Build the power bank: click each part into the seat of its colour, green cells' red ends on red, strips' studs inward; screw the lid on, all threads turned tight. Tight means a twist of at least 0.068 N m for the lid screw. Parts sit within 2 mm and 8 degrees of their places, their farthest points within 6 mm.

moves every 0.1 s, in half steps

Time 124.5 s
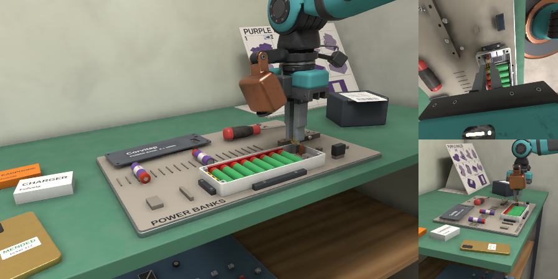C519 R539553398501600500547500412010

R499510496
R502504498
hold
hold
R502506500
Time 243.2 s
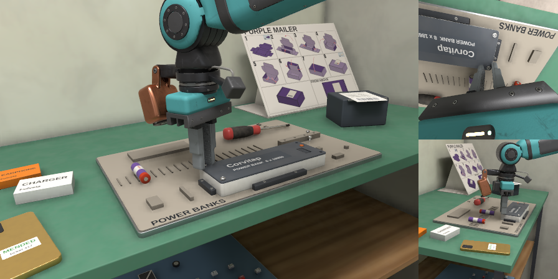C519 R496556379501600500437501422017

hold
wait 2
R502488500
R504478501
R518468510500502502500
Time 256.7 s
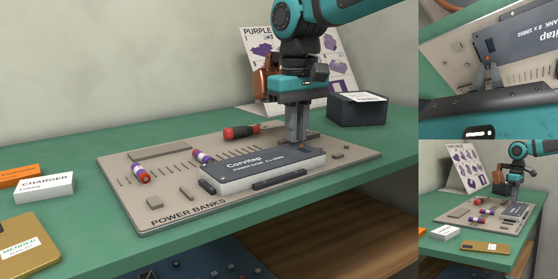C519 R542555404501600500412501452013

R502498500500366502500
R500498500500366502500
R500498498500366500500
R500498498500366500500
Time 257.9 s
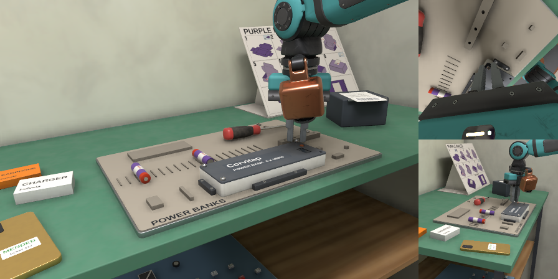C519 R542555404499600500598501481013

R500500498500388500487
R500500498500430498500
hold
hold
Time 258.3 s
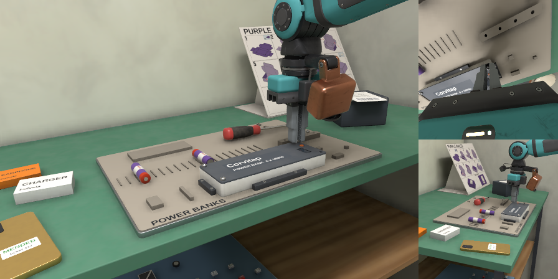C519 R542555404500600500595500531007

R502500498500520500500
R502500498500564500500
R502500498500604500500
R500500498500628500500
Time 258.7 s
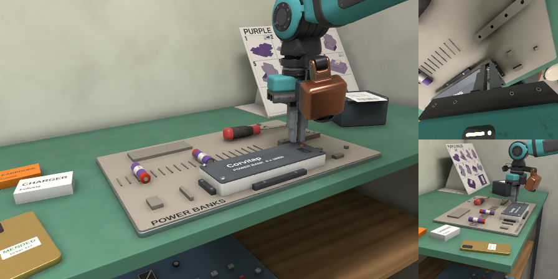C519 R542555404500600500600500502007

R500500498500634500500
R500500498500634500500
R500500498500634502500
R500500498500634502500
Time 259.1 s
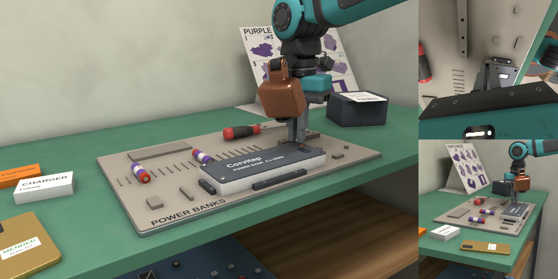C519 R542555404500600500570500429007

R500500498500636500500
R500500500500636500500
R500500500502634500500
R500500500502634500500
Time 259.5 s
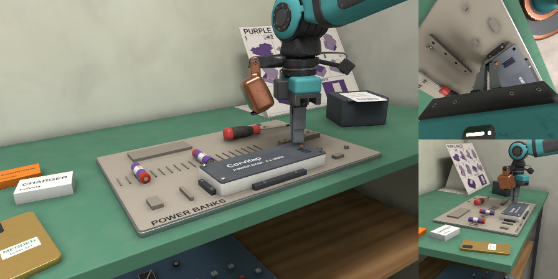C519 R542555404501600500496500400007

R500500500502634500500
R500500500502634502500
R500500500502634500500
R500500500502634500500
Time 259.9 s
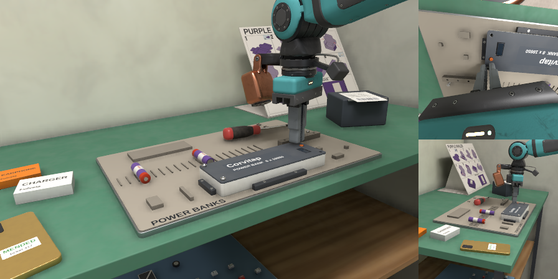C519 R542555404500600500425500434007

R500500500502634500500
R500500500502636500500
R502500500502636500500
R502500500500634500500
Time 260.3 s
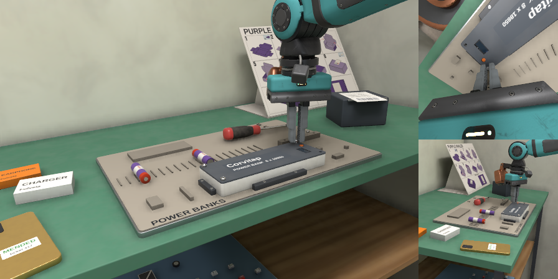C519 R542555404500600499401500510007

R502500500500634500500
R502500500500634498500
R502500500500634498500
R502500500500634498500
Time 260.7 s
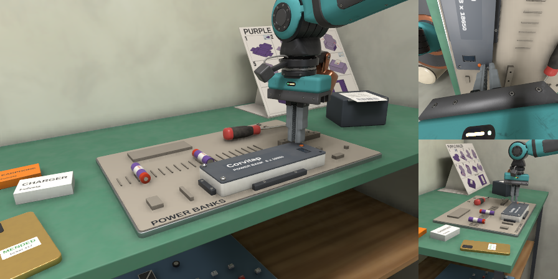C519 R542555404500600499439500579007

R502500500500634498500
R502500500500634498500
R502500498500634498500
R502500498500634500500
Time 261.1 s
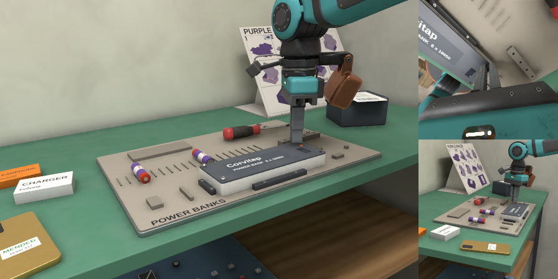C519 R542555404500600500516500599007

R502500498500632500500
R502500498500598500500
R502500498498554500500
hold
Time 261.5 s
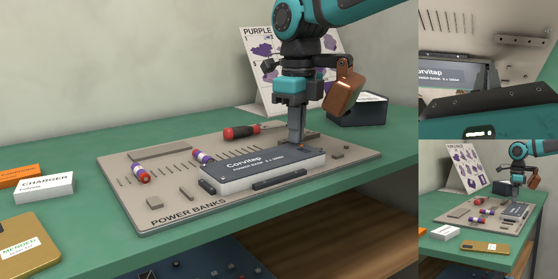C519 R542555404500600500571500571007

hold
R502500498500500500500
R502500498500496500510
R502498498500464500506
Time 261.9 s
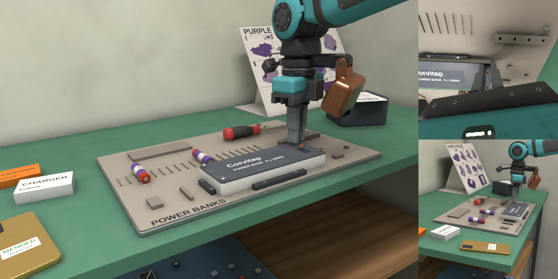C519 R542556404500600500571500571014

R502498498500420500500
R502496498500384500500
R502496498500368500500
R502496498500366500500
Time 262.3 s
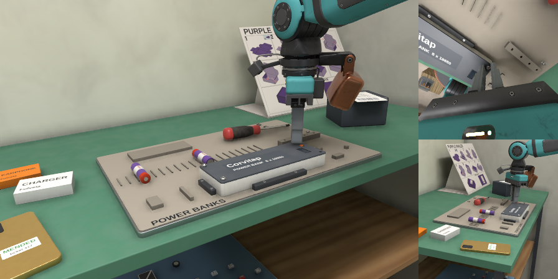C519 R542555404500600499511501599013

R502496500500366500500
R502498500500366500500
R500498500502366500500
R500498498502366502500
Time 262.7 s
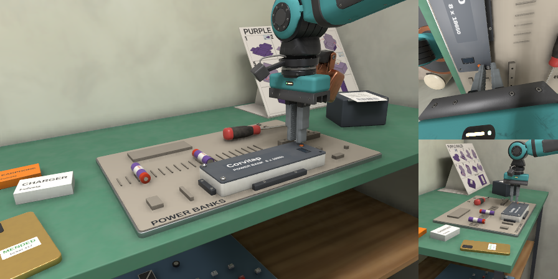C519 R542555404501600499435501576013

R500498498500366502500
R502498498500366500500
R502498498500368500500
R502498498500368500500
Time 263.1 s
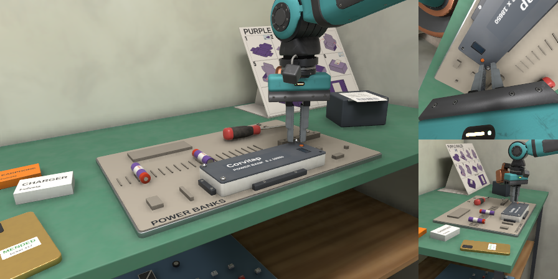C519 R542555404501600500400501505013

R502498498500366502500
R502498500500366502500
R502498500500366502500
R500498500500366500500
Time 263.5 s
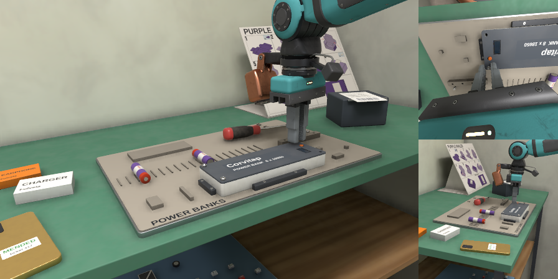C519 R542555404500600500428500431013

R500498498500366500500
R500498498500366500500
R502498498500368500500
R502498498500368500500
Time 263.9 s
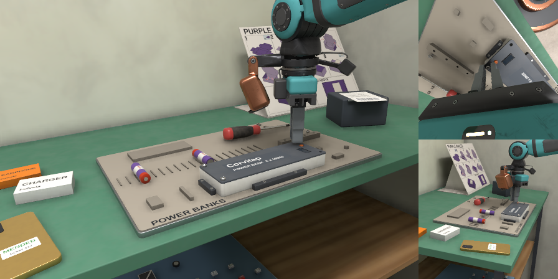C519 R542555404500600500491500400013

R502498500500366500500
R500498500500366500500
R500498500500366500500
R500498498500366500500
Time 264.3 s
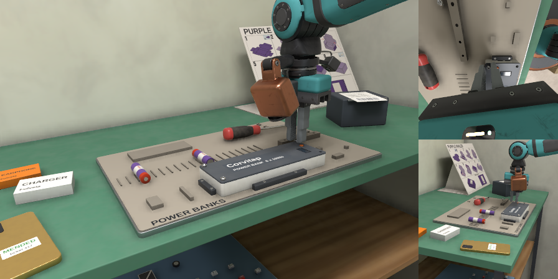C519 R542555404500600501573500432013

R502500498500366500500
R502500498500366500500
R502500498500368500500
R500500498500380500487
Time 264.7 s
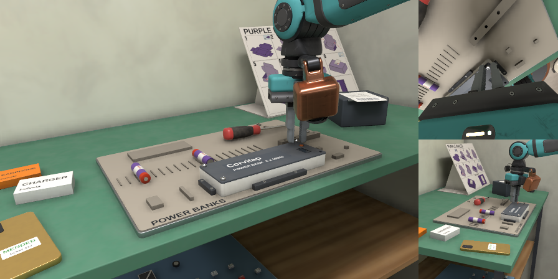C519 R542555404499600500600501507012

R500500498500420500500
hold
hold
R502500498500512500500
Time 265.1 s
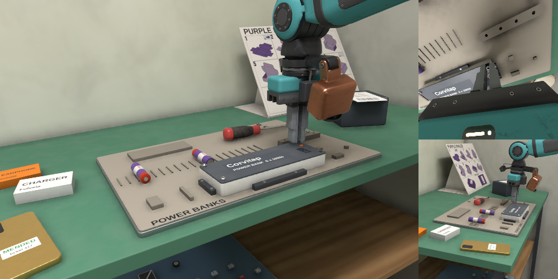C519 R542555404499600500595501531007

R502500500500554500500
R502500500500596500500
R502500500500626500500
R502500500500634500500
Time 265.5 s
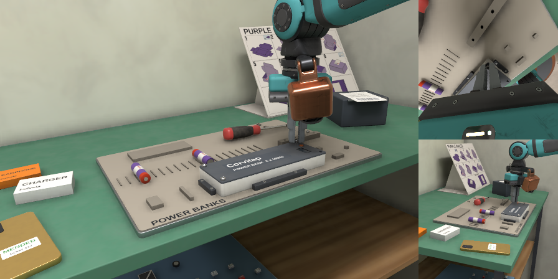C519 R542555404499600500597501476007

R502500500500636500500
R502500500500636500500
R502500500500636500500
R502500500500636500500
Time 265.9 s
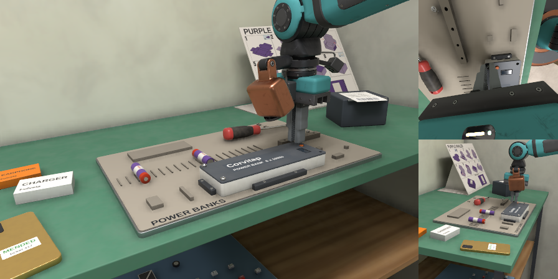C519 R542556404500600500549500413007

R502500498500634500500
R502500498500634500500
R502500498500636500500
R502500498500636500500
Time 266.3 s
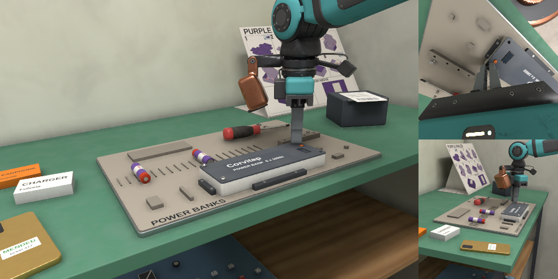C519 R542556404500600500470500405007

R502500498500636500500
R502500498500634500500
R502500498500634500500
R502500498500634500500
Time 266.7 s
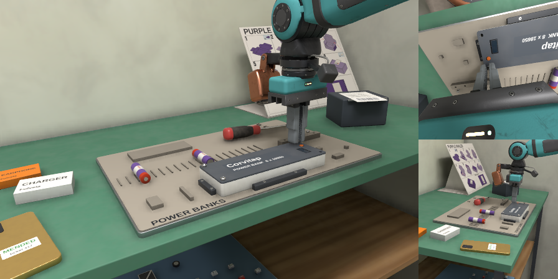C519 R542556404500600500410500456007

R502500498500634500500
R502500498500634498500
R502500498500634498500
R502500498500634500500
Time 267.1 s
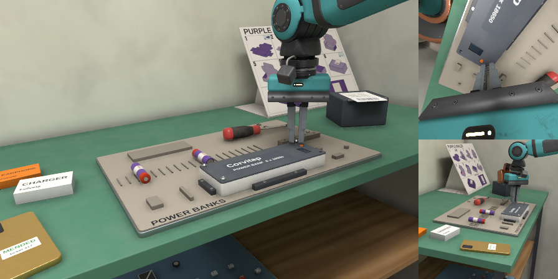C519 R542556404500600500403500526007

R502500498500634500500
R502500498500634500500
R502500498498634500500
R502500498498634500500
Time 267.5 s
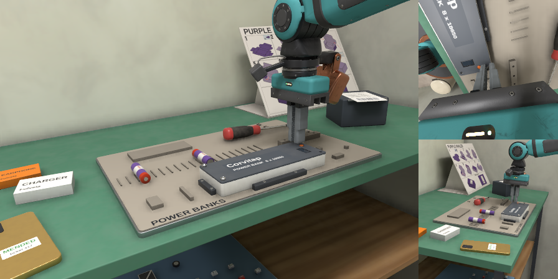C519 R542556404500600500462500593007

R502500498498634500500
R502500498500634498500
R502500498500634498500
R500500498498632498500
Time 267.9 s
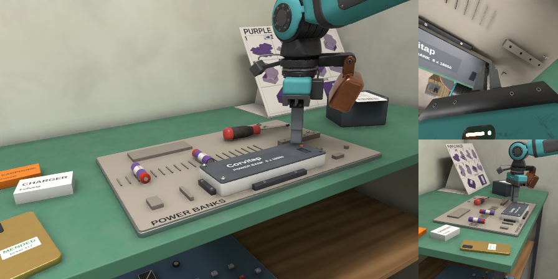C519 R542556404500600500542500591007

R500500498498604500500
R500500498498562500500
hold
hold
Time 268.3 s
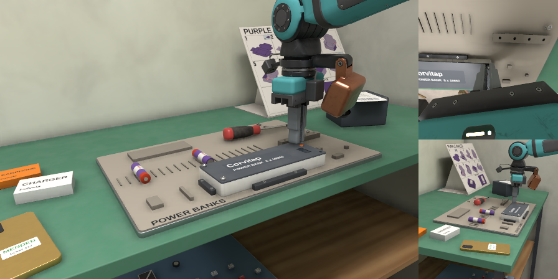C519 R542556404500600500572500569007

hold
R502500498500492500510
R502498498500454500506
R502498498500410502500
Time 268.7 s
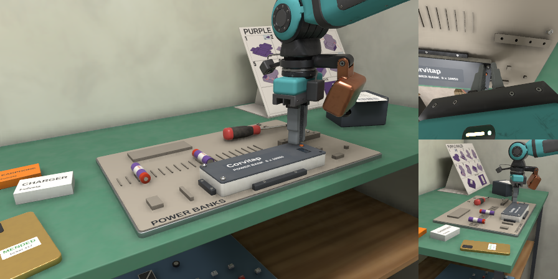C519 R542556404500600499562500579013

R500496500500378502500
R500496500500368500500
R500496500500366500500
R502496498500366500500
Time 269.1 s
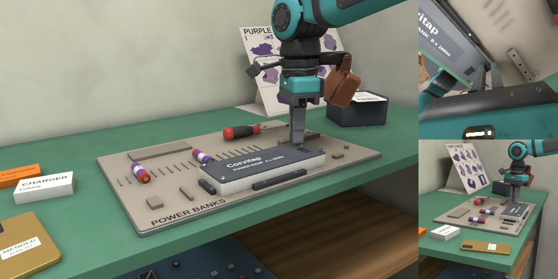C519 R542555404500600499487501599013

R502496498500366502500
R502498498502366502500
R502498498502366500500
R502498498502366500500
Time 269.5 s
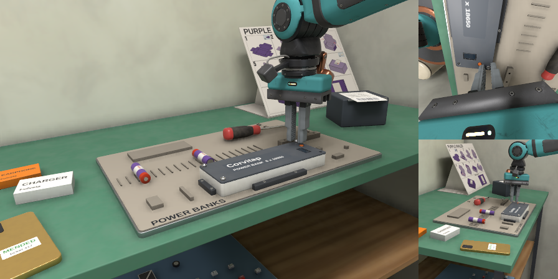C519 R542555404501600500419501558013

R500498498500366500500
R500498500500366500500
R500498500500366500500
R502498500500368500500
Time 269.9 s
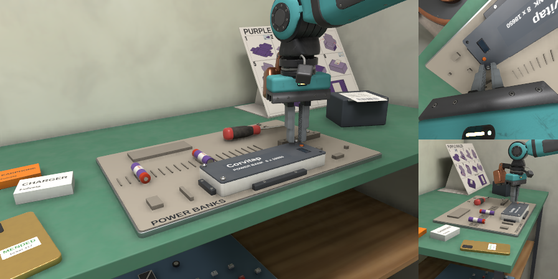C519 R542555404501600500402501480013

R502498498500368502500
R502498498500366502500
R502498498500366500500
R502498500500366500500
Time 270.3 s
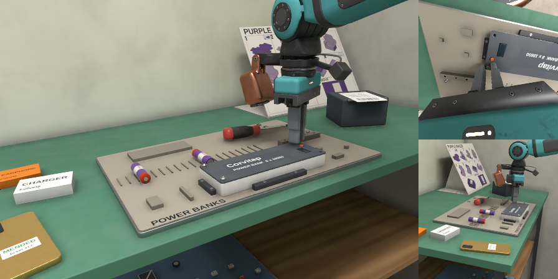C519 R542555404501600501447501415013

R500498500500366500500
R500498500500366500500
R500498498500366500500
R502498498500368500500
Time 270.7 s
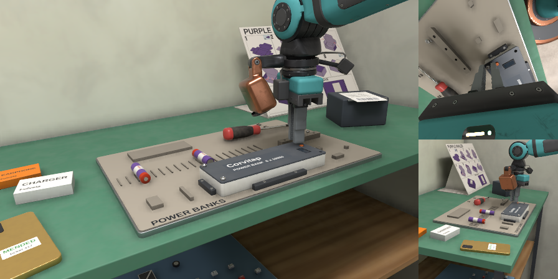C519 R542555404500600501525501403013

R502498498500368500500
R502498498500366500500
R500500498500366500500
R500500498500366500500
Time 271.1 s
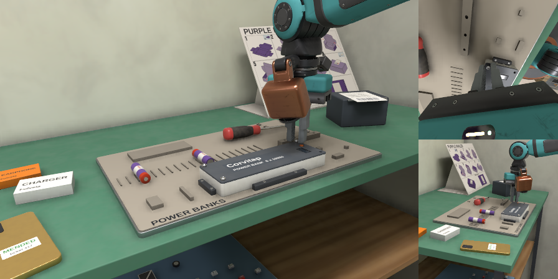C519 R542555404499600501588501452013

R500500500500366500500
R502500500500366498500
R502500500500388498487
R502500498500430500500
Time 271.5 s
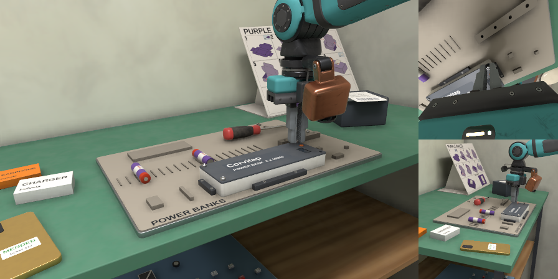C519 R542556404500600500597500525008

R502500498500470500500
hold
R502500498500520500500
R502500498500564500500
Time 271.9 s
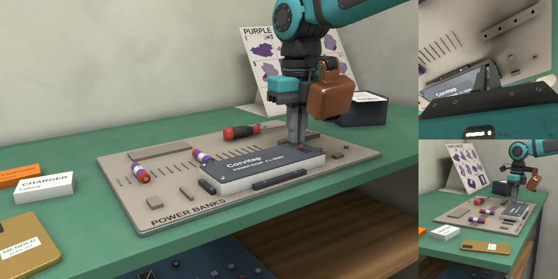C519 R542556404499600500597501526007

R502500498500604500500
R502500498500628500500
R502500498500634500500
R502500498500636500500
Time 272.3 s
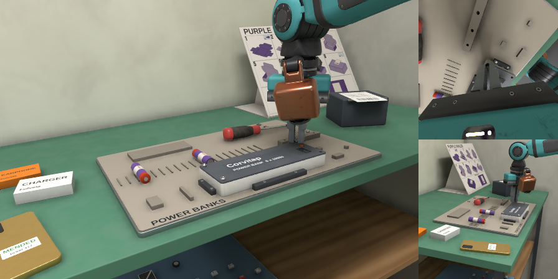C519 R542556404500600501588500453007

R502500498500634500500
R500500498500634500500
R500500498500634500500
R500500498500634502500
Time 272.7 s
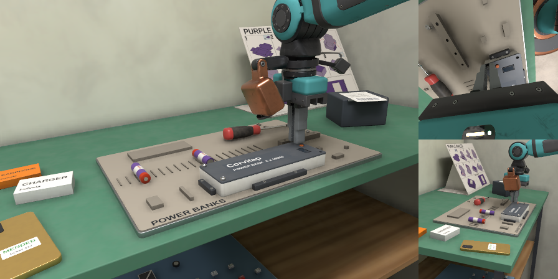C519 R542556404501600500527500404007

R500500498500634502500
R500498498500634502500
R500498500500634500500
R500498500500634500500
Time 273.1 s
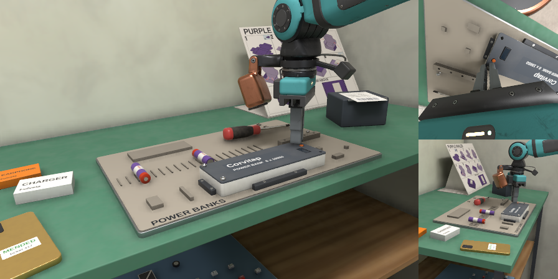C519 R542556404500600500448500415007

R500498500502634500500
R502498498502634500500
R502498498502634500500
R502498500500634500500
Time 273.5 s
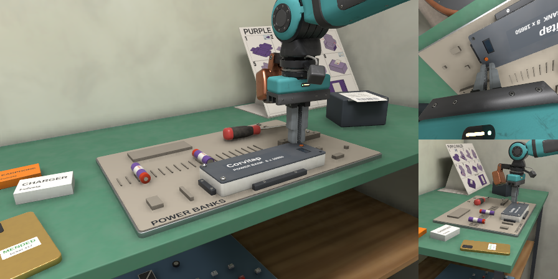C519 R542556404500600500402500480007

R502498500500634500500
R502498500500634498500
R502498500500634498500
R502498500500634498500
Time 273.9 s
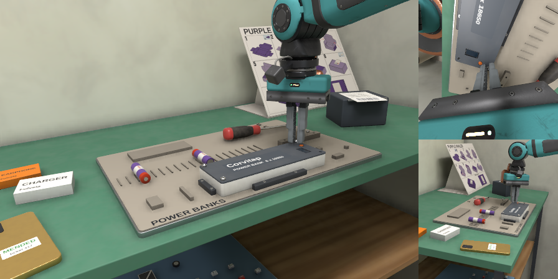C519 R542556404500600499418500558007

R502498500500634498500
R502498498500634498500
R502498498500632498500
R502498498500632500500
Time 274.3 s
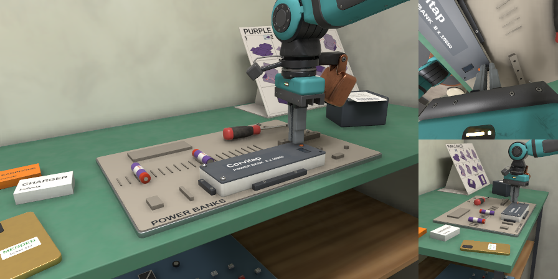C519 R542556404500600500486500599007

R502498498500634500500
R502498498500634500500
R502498498500632500500
R502498498498596500500
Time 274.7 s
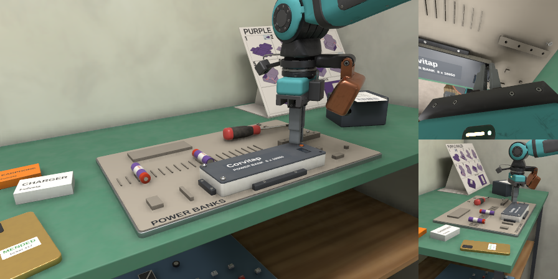C519 R542556404500600500561500579007

R502498498498552500500
hold
R502498498500504500500
hold
hold
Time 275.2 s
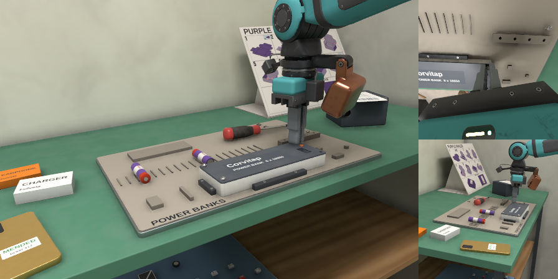C519 R542556404499600500572501570007

R502498498500454500510
R502496498500408500506
R502496498500374500500
R502496500500368500500
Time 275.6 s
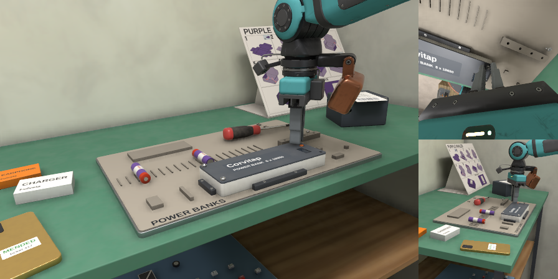C519 R542556404499600499537501593013

R500496500500368500500
R500496500502366500500
R500498498502366500500
R502498498502366500500
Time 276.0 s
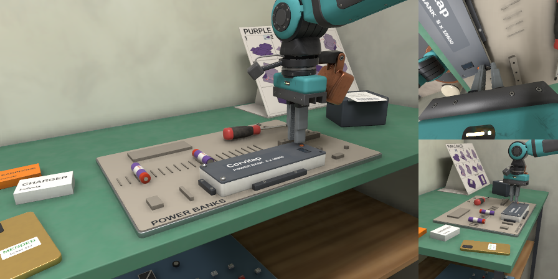C519 R542555404500600499457501590013

R502498498500366500500
R502498498500366500500
R502498498500366500500
R502498498500366500500
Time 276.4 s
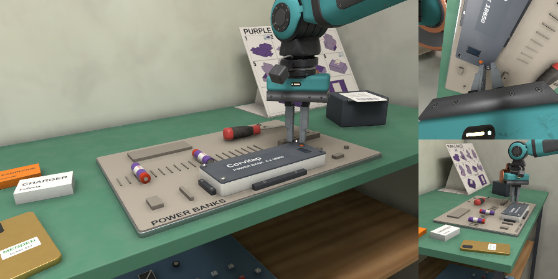C519 R542555404501600500405501531013

R502498500500366502500
R500498500500368502500
R500498500500368502500
R500498498500366500500
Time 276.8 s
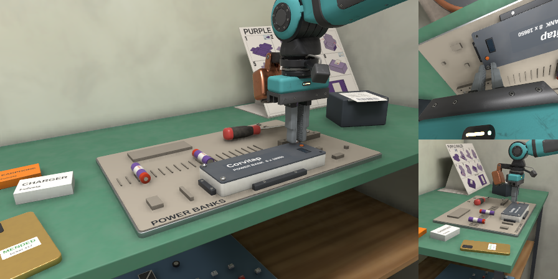C519 R542555404500600500412500452013

R502498498500366500500
R502498498500366500500
R502498500500366500500
R502498500500366500500
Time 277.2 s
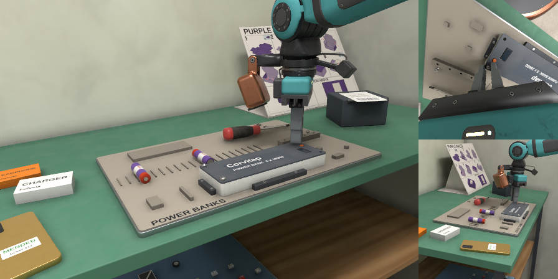C519 R542555404500600500475501403013

R500498500500366500500
R500498498500368500500
R500498498500368500500
R502498498500366500500
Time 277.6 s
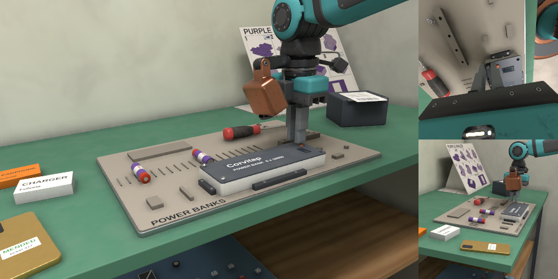C519 R542555404500600501553501415013

R502498498500366500500
R502500498500366500500
R500500498500366500500
R500500500500366500500
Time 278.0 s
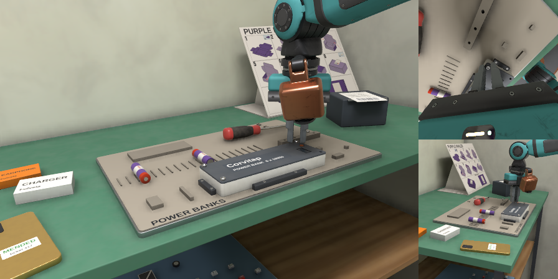C519 R542556404499600500598501481013

R500500500500388500487
R502500498500430498500
R502500498
hold
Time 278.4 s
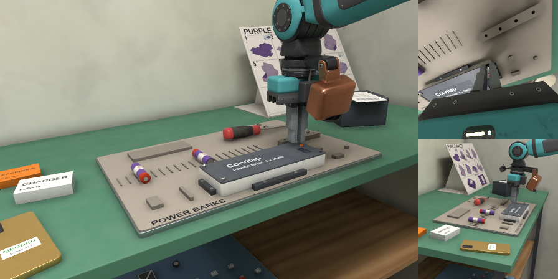C519 R542556404500600500595500531008

R502500498500520500500
R502500498500564500500
R502500498500604500500
R502500498500628500500
